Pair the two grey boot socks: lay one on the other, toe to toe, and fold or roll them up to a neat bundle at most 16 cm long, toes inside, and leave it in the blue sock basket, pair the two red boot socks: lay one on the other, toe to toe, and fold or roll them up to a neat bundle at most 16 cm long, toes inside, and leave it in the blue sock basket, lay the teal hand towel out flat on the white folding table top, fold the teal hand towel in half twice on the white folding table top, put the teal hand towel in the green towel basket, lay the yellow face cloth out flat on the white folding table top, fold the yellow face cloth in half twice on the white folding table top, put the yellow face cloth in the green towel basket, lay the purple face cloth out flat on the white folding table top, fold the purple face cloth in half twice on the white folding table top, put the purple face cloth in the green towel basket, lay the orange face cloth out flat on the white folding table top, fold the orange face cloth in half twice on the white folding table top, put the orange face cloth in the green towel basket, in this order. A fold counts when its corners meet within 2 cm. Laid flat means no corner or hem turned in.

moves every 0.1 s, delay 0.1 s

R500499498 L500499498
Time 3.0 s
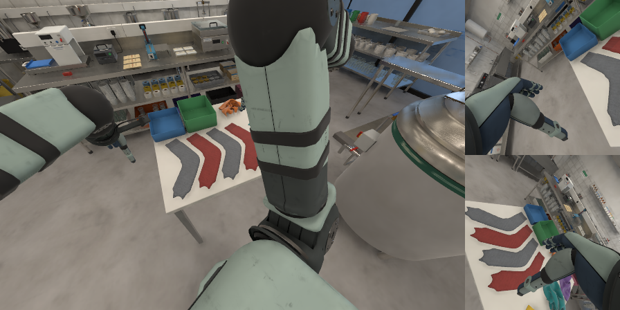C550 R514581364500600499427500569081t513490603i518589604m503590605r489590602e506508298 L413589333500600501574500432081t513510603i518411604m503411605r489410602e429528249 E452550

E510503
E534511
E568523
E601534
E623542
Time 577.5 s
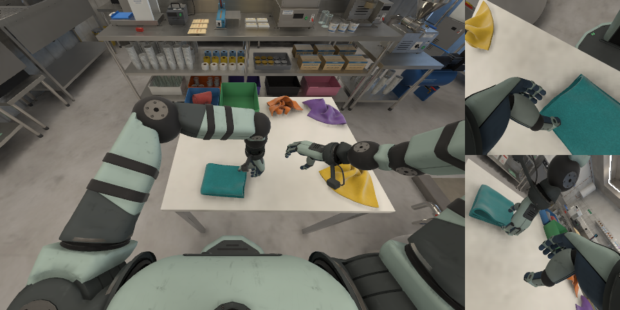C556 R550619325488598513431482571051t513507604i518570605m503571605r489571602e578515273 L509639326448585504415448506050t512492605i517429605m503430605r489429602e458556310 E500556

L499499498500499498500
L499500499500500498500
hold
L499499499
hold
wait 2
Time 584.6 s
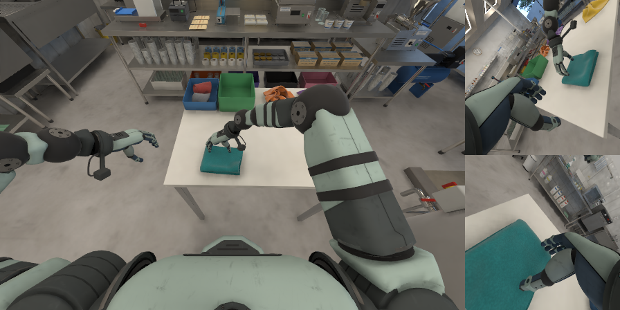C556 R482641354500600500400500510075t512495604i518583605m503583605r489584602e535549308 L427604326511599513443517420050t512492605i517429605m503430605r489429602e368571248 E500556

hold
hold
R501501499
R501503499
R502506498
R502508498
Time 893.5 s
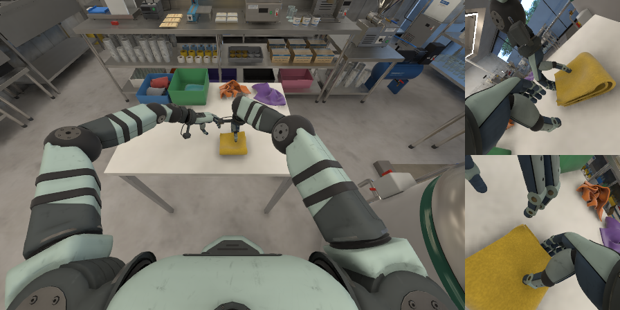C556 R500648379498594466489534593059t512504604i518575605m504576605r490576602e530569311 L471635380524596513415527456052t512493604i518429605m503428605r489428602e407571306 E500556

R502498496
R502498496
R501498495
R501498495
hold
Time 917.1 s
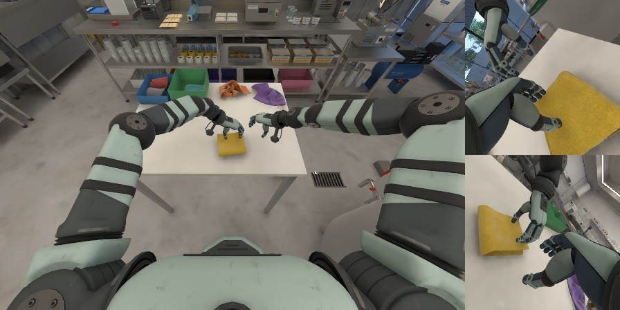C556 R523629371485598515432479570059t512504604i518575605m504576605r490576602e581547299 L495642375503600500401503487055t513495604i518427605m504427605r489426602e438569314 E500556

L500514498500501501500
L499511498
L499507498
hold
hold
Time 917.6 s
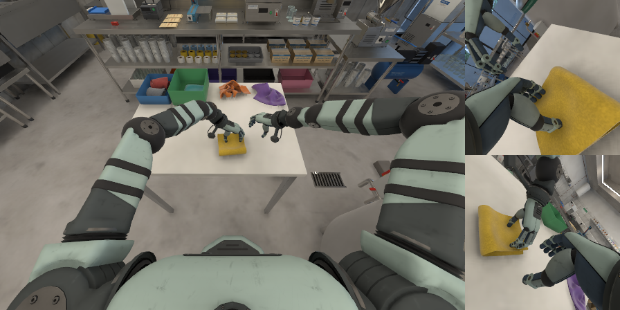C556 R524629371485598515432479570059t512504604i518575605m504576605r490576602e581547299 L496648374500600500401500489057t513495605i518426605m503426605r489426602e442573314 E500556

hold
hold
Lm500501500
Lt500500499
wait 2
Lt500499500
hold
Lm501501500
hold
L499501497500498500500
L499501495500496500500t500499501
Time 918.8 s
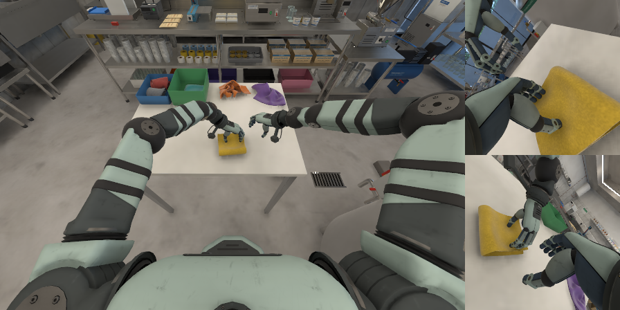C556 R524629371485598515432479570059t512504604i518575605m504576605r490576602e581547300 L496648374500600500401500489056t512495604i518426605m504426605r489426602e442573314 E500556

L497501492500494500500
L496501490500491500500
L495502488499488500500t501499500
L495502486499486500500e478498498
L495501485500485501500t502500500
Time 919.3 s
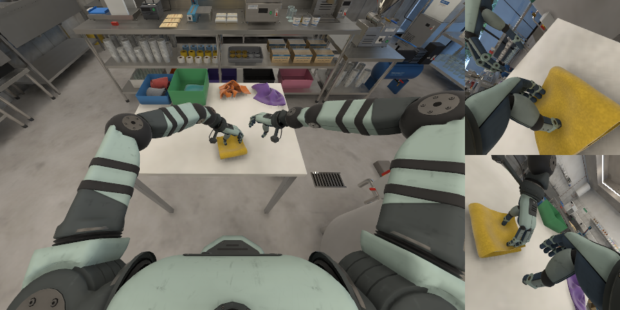C556 R524629371485598515432479570059t512504604i518575605m504576605r490576602e581547300 L495649371500600500404500473055t512494605i518426605m504427605r489426602e435569314 E500556

L495501485500485501500m499500500
L496501485500485500500t502501500
L496502486499485500500
L495502486499485500500m500500501
L495501486500485500500
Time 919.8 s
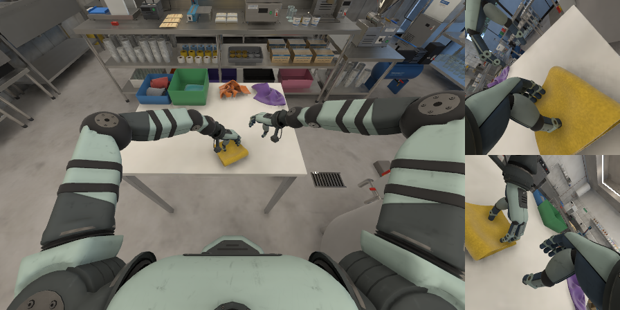C556 R524629372485598515432479570059t512504604i518575605m504576605r490576602e581547300 L493648364500600500414500449056t512494605i518426605m503426605r489426602e425567312 E500556

L495501486500486500500t502501500
L496502486500485500500i500501500
L496502485499485501500m500501500
L495501486499485501500t501502500e496502499
L495502486500485500500
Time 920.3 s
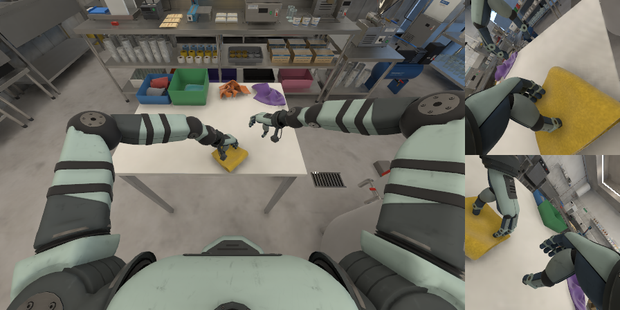C556 R524629372485598515432479570059t512504604i518575605m504576605r490576602e581547300 L491648358500600500430500428056t513494605i518426605m503426606r489426602e421565311 E500556

L495502486500486500500
L495502485500486500500m500501499
L495501486499485501500i500501500
L496501486499485501500t500501500
L496501486500485500500
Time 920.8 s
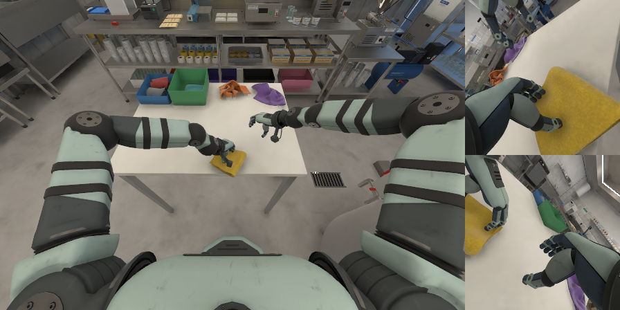C556 R524629372485598515432479570059t512504604i518575605m504576605r490576602e581547300 L489648352500600500452500412056t513495605i518426605m503426605r489426602e420565311 E500556

L496502486500485500500
L495502486500485501500
L496501487500487501500
L497501488500489500500m501500501e510503503
L497501491500492500500e506505502
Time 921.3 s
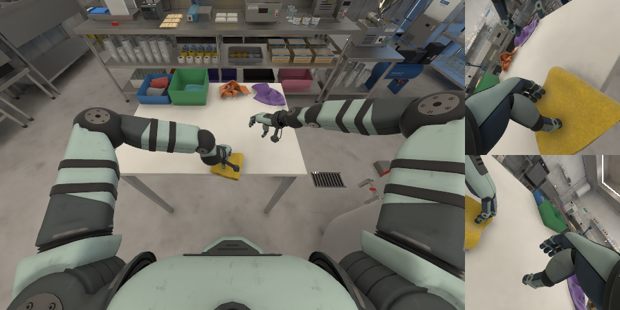C556 R524629372485598515432479570059t512504604i518575605m504576605r490576602e581547300 L488648346500600500475500403056t513495604i518426605m503426605r489426602e425564312 E500556

L498502494499494500500
hold
L499501497
Lm500501500
hold
Li500501501m499501500
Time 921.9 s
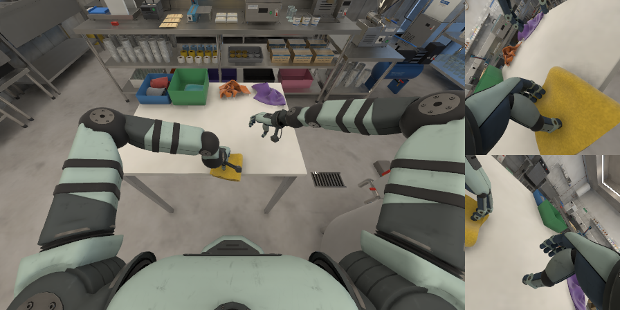C556 R524629372485598515432479570059t512504604i518575605m504576605r490576602e581547300 L487648344500600500481500402056t513495604i518426605m504426605r489426602e427564312 E500556

Le495511500
Le492521501
Li500501500e490527501
Le491526500
L499499499500500500500t501506500i500496500m500495500r500496500
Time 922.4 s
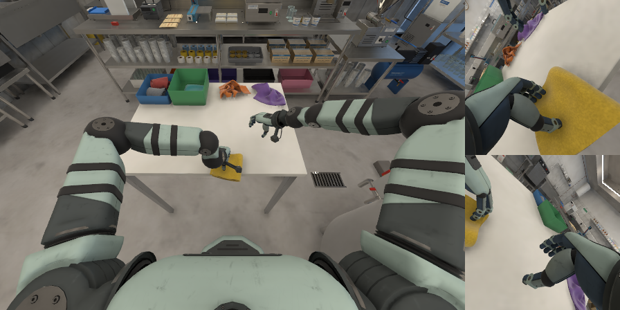C556 R524629372485598515432479570059t512504604i518575605m504576605r490576602e581547300 L487648344500600500481500402056t513495604i518427606m503426605r489426602e424571312 E500556

L499496498501501500500t501508500i500494500m500494500r500495500
L499491498502502500500t501508499i500493499m500493499
L499486497504503499500t500506499
L499483494507505498500t500502500i500498499m500497500
L498484489510508497500t499498500i500501500m500501500
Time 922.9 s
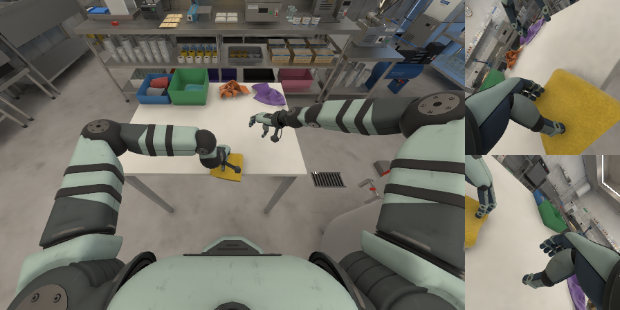C556 R524629372485598515432479570059t512504604i518575605m504576605r490576602e581547300 L487644343501600504478504403071t513503604i518420605m503420605r489421602e421572312 E500556

L498487484512510496500
L497490480512511495500m500502500
L497493479512511495500t500499500
L498497479512510495500e462523481
L500499481511509494500e459530474
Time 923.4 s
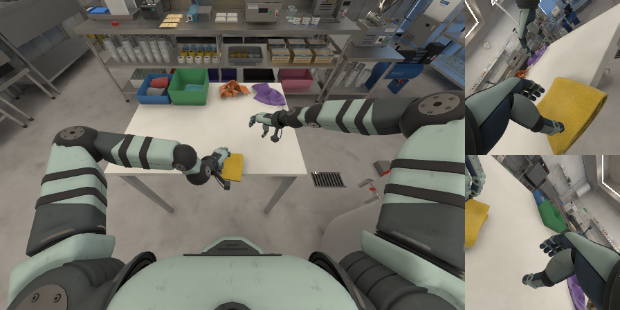C556 R524629372485598515432479570059t512504604i518575605m504576605r490576602e581547300 L486639335511596524462526412067t513501604i518421605m503421605r489421602e409572307 E500556

L501500485509506495500e466531475
L499500491508503496500e476529478
L502500492506503496500e487528484
L500500493506503496500e492526487
L499502493508503495500e499532489
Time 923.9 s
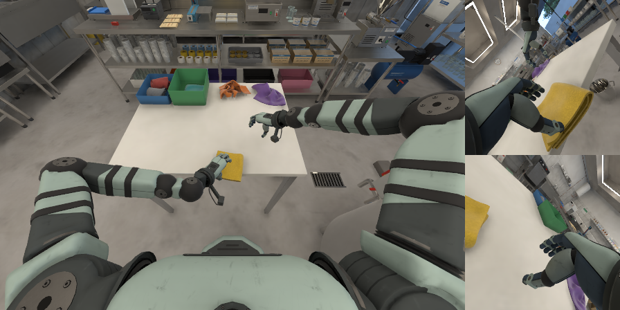C556 R524629372485598515432479570059t512504604i518575605m504576605r490576602e581547300 L487640329520591535457541419067t513500604i518421605m503421605r489421602e395588296 E500556

L496506492510502494500
L495509490512502493500
L496512491514503493500
L497514492515503492500
L498517494514502492500e503526483
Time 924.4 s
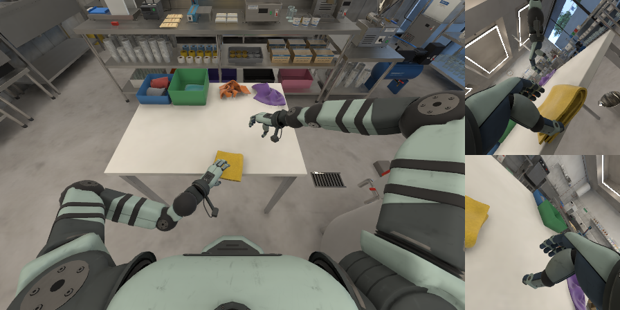C556 R524629372485598515432479570059t512504604i518575605m504576605r490576602e581547300 L485644325532581550458559431067t513500604i518421605m503421605r489421602e394605289 E500556

L499520497512500494500e506525486
L500517498508499495500
L500511498505499497500
L500505499
hold
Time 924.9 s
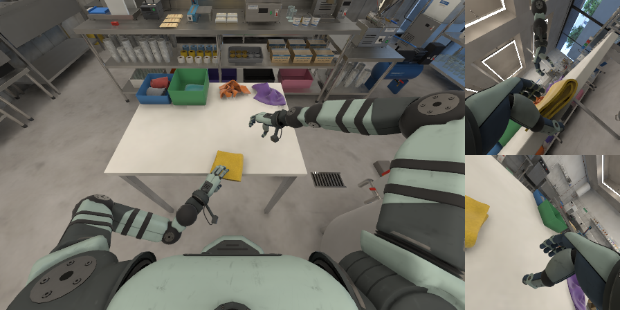C556 R524629372485598515432479570059t512504604i518575605m504576605r490576602e581547300 L484651325538569562464573442067t513500604i518421605m503421605r489421602e397616282 E500556

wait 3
L501501499
L502503500501500499500
L502504502501499499500
L503505504502498499500
L504504506
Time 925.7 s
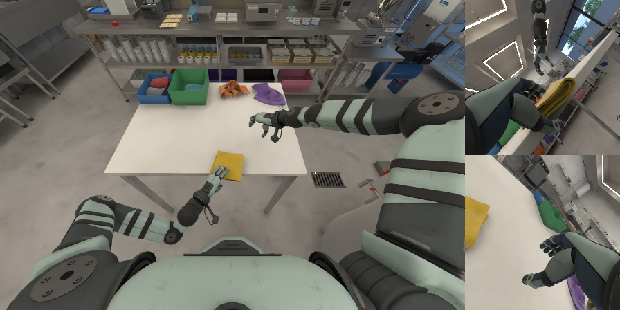C556 R524629372485598515432479570059t512504604i518575605m504576605r490576602e581547300 L485653325538568563465574442067t513500604i518421605m503421605r489421602e398617282 E500556

L504502508
L503502506500499500500
L501504503
L500505500
L500504499
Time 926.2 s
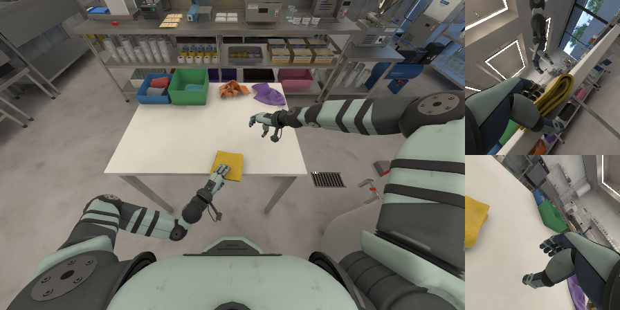C556 R524629372485598515432479570059t512504604i518575605m504576605r490576602e581547300 L486655329537567564467574442067t513500604i518421605m503421605r489421602e401619283 E500556

hold
hold
hold
L500499500t500495500i500504500m500504500r500504500
L501498501t500493500i500505500m500505500r500505500
L501497501500499500500i500505500m500505500r500505500
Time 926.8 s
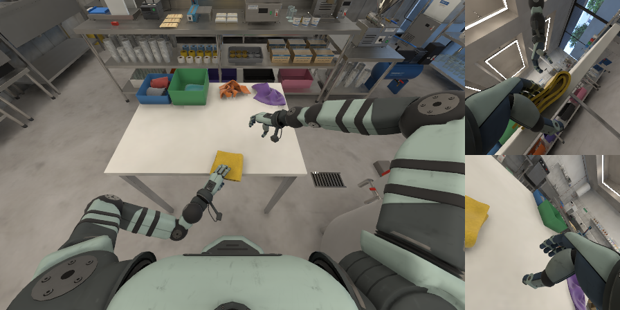C556 R524629372485598515432479570059t512504604i518575605m504576605r490576602e581547300 L486656329537567564467574442063t513498604i517423605m503423605r489423602e401619284 E500556

L502497501t500494500i500506500m500505500r500505500
L502497501t500494500i500506500m500505500r500505500
L501497501t500494500i500505500m500505500r500505500
L501497501t500495500i500505500m500505500r500505500
L501497501t500496500i500505500m500505500r500505500
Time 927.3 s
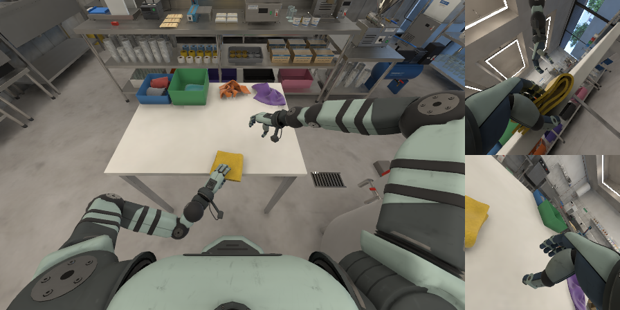C556 R524629372485598515432479570059t512504604i518575605m504576605r490576602e581547300 L487654330537567565467574442047t513489604i517430605m503430605r489430602e402619284 E500556

L502497501t500496500i500505500m500505500r500505500
L502497501i500505500m500505500r500505500
L501497501t500497500i500505500m500505500r500505500
L501497501t499496500i500505500m500505500r500505500
L500497500i500505500m500505500r500505500
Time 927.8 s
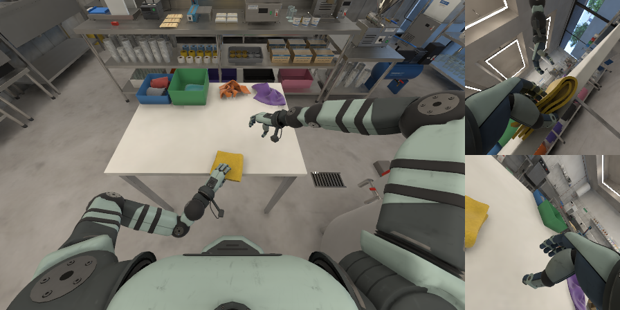C556 R524629372485598515432479570059t512504604i518575605m504576605r490576602e581547300 L488653331537567565467574442035t513485604i517437605m503437605r489437602e402618285 E500556

L500497498t500496500i500505500m500505500r500505500
L499498497t500497500i500505500m500505500r500505500
L499498497t500496500i500505500m500505500r500505500
L499498497i500505500m500505500r500505500
L499498497t500496500i500506500m500505500r500505500
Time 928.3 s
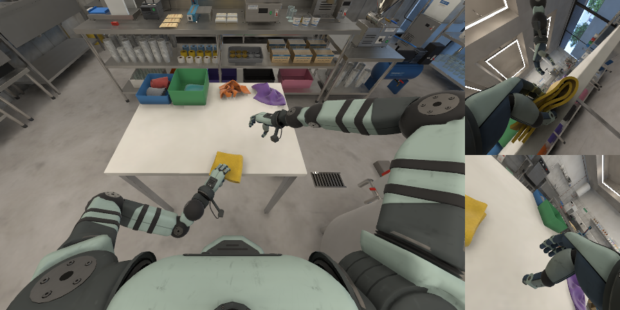C556 R524629372485598515432479570059t512504604i518575605m504576605r490576602e581547300 L488652331537567565467574442024t513480604i517443605m503443605r489444602e402618285 E500556

L499497498t500496500i500506500m500505500r500506500
L499497498t500496500i500506500m500505500r500506500
L499498498t500496500i500507500m500506500r500506500
L499499497t500495500i500507499m500506499r500506499
L499499497t500495500i500508499m500506499r500507499
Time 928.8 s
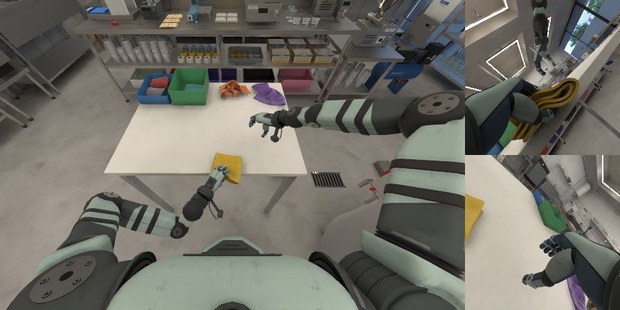C556 R524629372485598515432479570059t512504604i518575605m504576605r490576602e581547300 L487651330537567565467574442014t513476605i518449606m503450606r489451603e401618285 E500556

L499498498t500494500i500509499m500507500r500507499
Lt500498499m500506499r501506499
Li500504499m500507499r501507499
Lm500508499
Lt500494499i500503499m501506499
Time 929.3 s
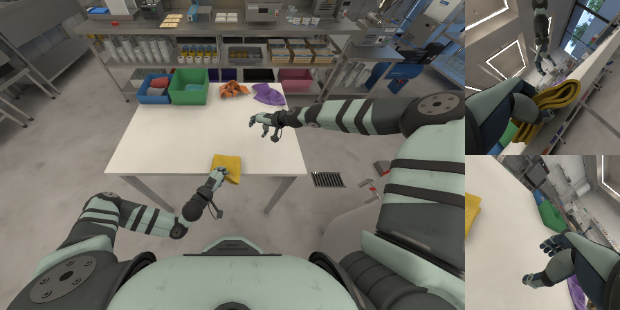C556 R524629372485598515432479570059t512504604i518575605m504576605r490576602e581547300 L487650330537567565467574442012t513479605i518454607m503455607r489458603e401617285 E500556

Lt501486497i499509497m501503497
Lt501478494i499514495m501505496
Lt502472490i498517493m501507495
Lr501505498
hold
Lm500508496
hold
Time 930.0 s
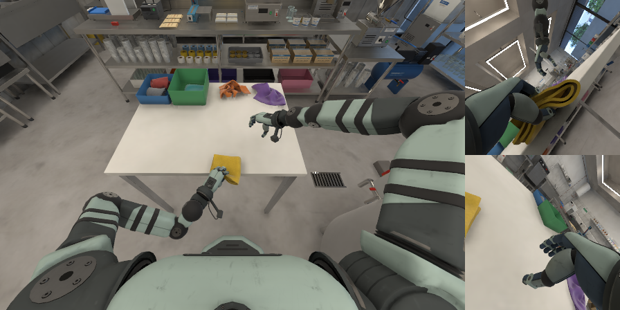C556 R524629372485598515432479570059t512504604i518575605m504576605r490576602e581547300 L487650330537567565467575442007t513475605i518455606m503456606r489459603e401617285 E500556

hold
L499496499m501509496
L499489500
L498479502499499500500
L496469505498499500500
L494460510498498500500e488478507
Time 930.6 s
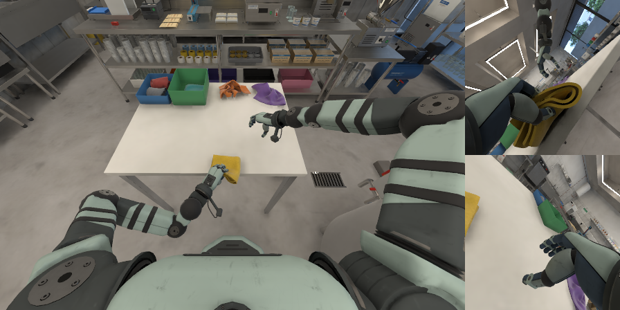C556 R524629372485598515432479570059t512504604i518575605m504576605r490576602e581547300 L486644330536568564467574441006t513475605i518455606m503457606r489461603e400615286 E500556

L492456516498497500500t502475491e486474507
L489458520497497500500
L487462523497497501500
L485466525498498501500i498517493
L483470527498498500500
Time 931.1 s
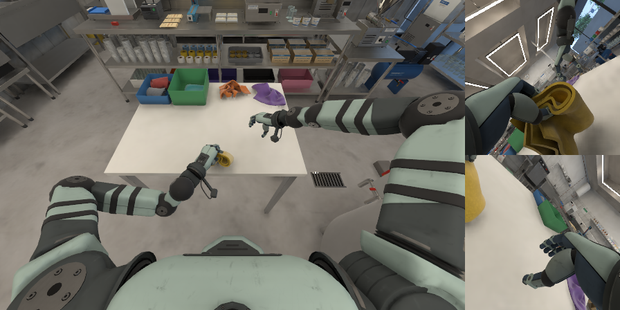C556 R524629372485598515432479570059t512504604i518575605m504576605r490576602e581547300 L481624341533571563470570436006t513475605i518455606m503457606r489461603e392600289 E500556

L480473529498498500500
L477474531498498500500
L475477533498498500500t503474490e487468489
L473479535498498500500e490477490
L474482536497498501500e495481494
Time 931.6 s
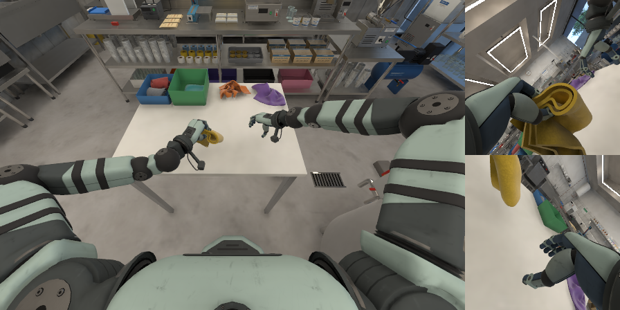C556 R524630372485598515432479570059t512504604i518575605m504576605r490576602e581547300 L469611358530572562473569433006t512475605i518456606m503457606r489461603e383579286 E500556

L474483536497497501500
L476484535
L477486535499498500500
L477488537499498500500
L477489537499498500500
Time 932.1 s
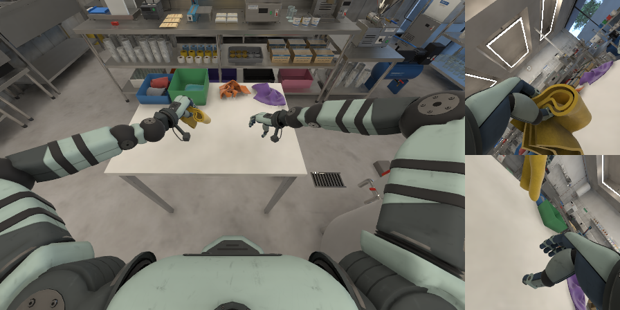C556 R524629372485598515432479570059t512504604i518575605m504576605r490576602e581547300 L456602377528575561475567430006t512475605i518456606m503457606r489461603e382570285 E500556

L476489538499498501500m501509495
L477490538499498501500e512498514
L479492536499498500500
L482494531499498500500
L488496520
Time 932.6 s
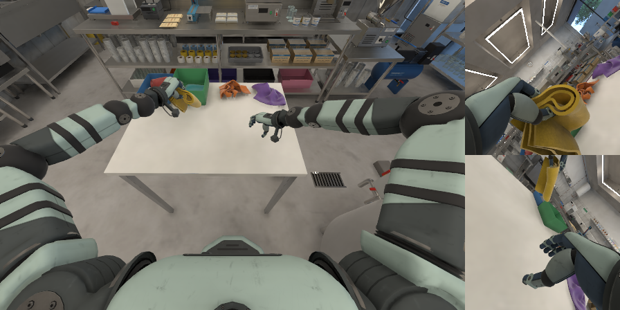C556 R524629372485598515432479570059t512504604i518575605m504576605r490576602e581547300 L444598397526576560477565427006t512476605i517457606m506457606r489461602e387568290 E500556

L493497512
L497499504
L499499500500499500500
hold
hold
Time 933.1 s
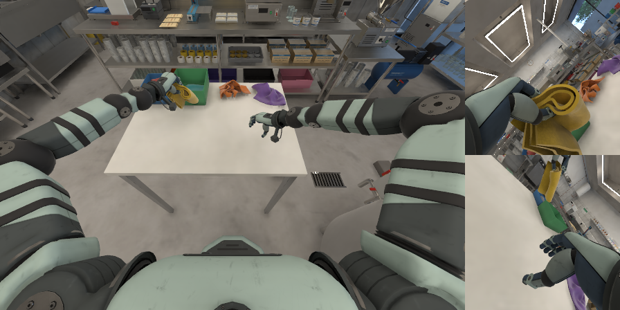C556 R524629371485598515432479570059t512504604i518575605m504576605r490576602e581547300 L441597402525577560478564427006t512476605i517457606m506457606r489461602e390567293 E500556

hold
hold
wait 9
L500498499499500500500
L500497498497500500500
L501495497493500500500
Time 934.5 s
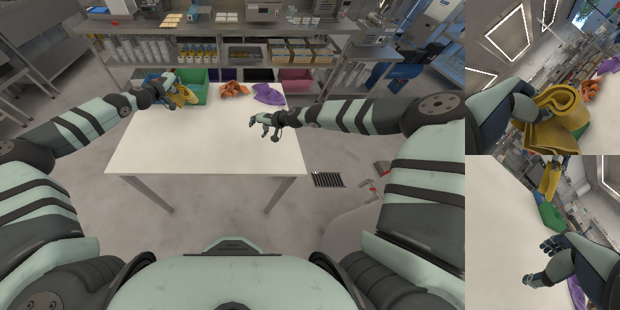C556 R524629371485598515432479570059t512504604i518575605m504576605r490576602e581547300 L441597402525577559478563426006t512476605i517457606m506457606r489461602e390567293 E500556

L501494497490500500500
L501492497488500501500t503473490
L501492496486500501500
L501491496485500500500
L501491496484500500500
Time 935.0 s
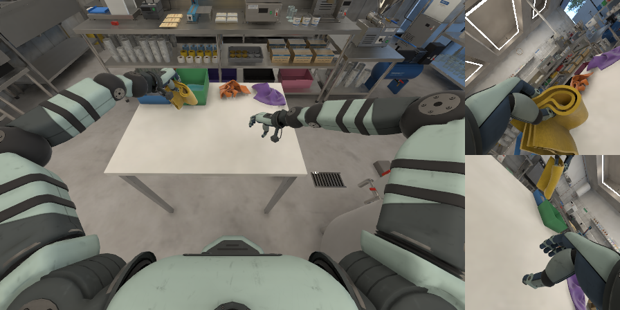C556 R524629371485598515432479570059t512504604i518575605m504576605r490576602e581547300 L441595401524588542477547415006t512476605i517457606m506458606r489462602e394561295 E500556

L501492496484500501500
L500492495485500501500
L500493495487500500500
L501493496489500500500
L501495497491500500500
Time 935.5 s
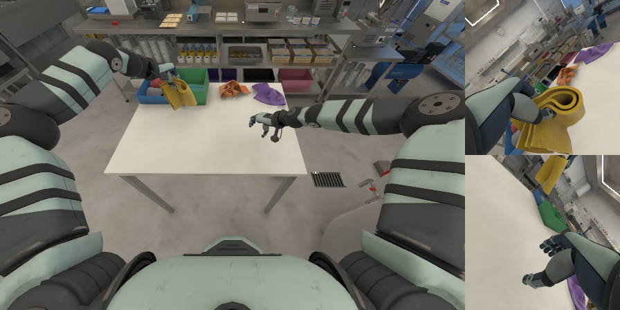C556 R524629371485598515432479570059t512504604i518575605m504576605r490576602e581547299 L441591398525595517477523405006t512477605i517458606m506458606r489462602e403552300 E500556

L501496498495500500500
L500498498
L500499498499500501500
hold
hold
